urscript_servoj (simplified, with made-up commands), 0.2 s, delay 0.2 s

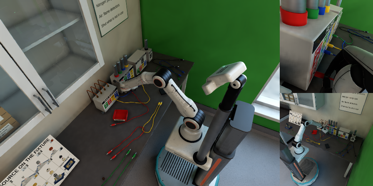R joints 4 39 92 -72 51 122, 754 -175 870, 34 -1 -94, 0 -100 0, 0, tips 25 56 153, 27 76 156, 9 61 92, -14 58 82, -31 58 74. Torso joints 508. Base. Camera -6 683 2049, 39 -55 -73, -85 -51 -7
servoj([0.0681, 0.6816, 1.6044, -1.2489, 0.8875, 2.1221])
rq_move(255)
set_thumb([0.025, 0.056, 0.153])
set_index([0.027, 0.076, 0.156])
set_middle([0.009, 0.061, 0.092])
set_ring([-0.014, 0.058, 0.082])
set_little([-0.031, 0.058, 0.074])
set_torso([0.508])
set_base([0.000, 0.000, 0.0000])

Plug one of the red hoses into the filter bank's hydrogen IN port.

servoj([0.0628, 0.6927, 1.5793, -1.2409, 0.8956, 2.1012])
rq_move(254)
set_thumb([0.030, 0.087, 0.134])
set_index([0.033, 0.045, 0.133])
set_middle([0.009, 0.064, 0.089])
set_ring([-0.015, 0.061, 0.079])
set_little([-0.031, 0.059, 0.072])
set_base([0.000, 0.000, 0.0006])
